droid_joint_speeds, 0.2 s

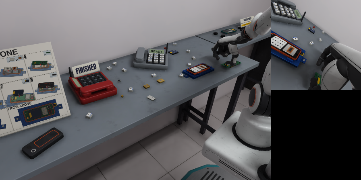R joints 59 -2 126 35 43 -89, 399 -343 31, 1 0 -100, 97 -24 1, 28, tips 23 32 155, 23 101 156, 9 62 105, -14 58 90, -31 56 82. Torso joints 385. Base. Camera -55 822 616, 57 -59 -56, -71 -71 2

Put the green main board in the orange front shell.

[0.38, 0.28, -0.27, 0.00, 0.18, -0.29, 0.80, 0.000, 0.000, 0.000, 0.000, 0.000, 0.000, 0.000, 0.000, 0.000, 0.000, 0.000, 0.005, 0.003, 0.000, 0.007, 0.000, 0.000, 0.000, 0.00]
